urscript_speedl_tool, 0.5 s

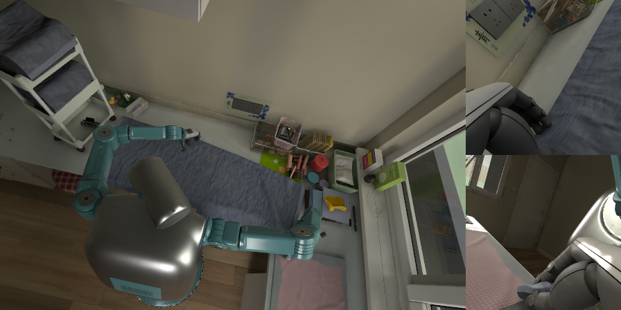R 425 1131 93, -15 80 -58, -83 -42 -37, 0, tips 18 35 125, 21 51 126, 5 45 125. L -58 1150 678, 5 100 5, -72 7 -70, 31, tips 15 -24 124, 21 -69 125, 4 -70 125. Camera 1928, 13 88 46, 99 -15 0

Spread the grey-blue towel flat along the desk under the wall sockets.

speedl(in_tool([-0.005, 0.006, -0.008, 0.00, 0.00, 0.00]), a=5) # right
rq_move(255) # right
set_thumb([-0.004, -0.038, 0.015]) # right
set_index([0.004, 0.038, 0.016]) # right
set_middle([-0.001, 0.027, 0.008]) # right
speedl(in_tool([0.000, 0.000, 0.000, 0.00, 0.00, 0.00]), a=5) # left
rq_move(172) # left
set_thumb([0.000, 0.000, 0.000]) # left
set_index([0.000, 0.000, 0.000]) # left
set_middle([0.000, 0.000, 0.000]) # left
